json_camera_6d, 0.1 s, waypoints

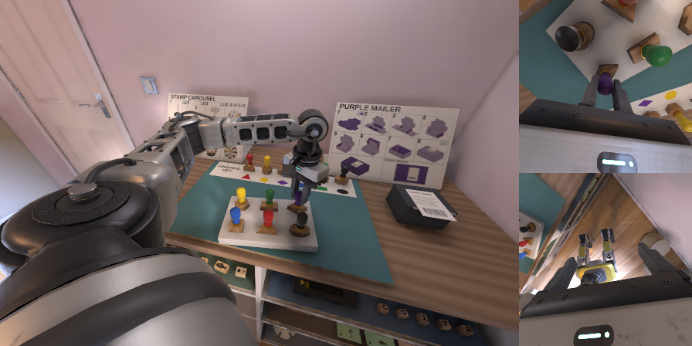R 303 58 -11, 0 82 57, 64 44 -63, 110. L 115 68 499, 0 82 57, -61 -45 65, 25. Base. Head 50 35. Camera 435, 0 -82 -57
{"right": {"position": [0.303, 0.058, -0.011], "rotation": [0.765, -0.369, 0.528, 0.644, 0.439, -0.626], "gripper": 0.110}, "left": {"position": [0.115, 0.068, 0.499], "rotation": [-0.791, 0.351, -0.502, -0.612, -0.453, 0.649], "gripper": 0.025}, "base": [0.000, 0.000, 0.000], "head": [0.871, 0.611]}

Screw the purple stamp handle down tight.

{"right": {"position": [0.303, 0.058, -0.011], "rotation": [0.765, -0.370, 0.528, 0.644, 0.439, -0.627], "gripper": 0.110}, "left": {"position": [0.115, 0.067, 0.499], "rotation": [-0.992, 0.072, -0.103, -0.126, -0.568, 0.813], "gripper": 0.016}, "base": [-0.001, 0.000, 0.000], "head": [0.870, 0.611]}
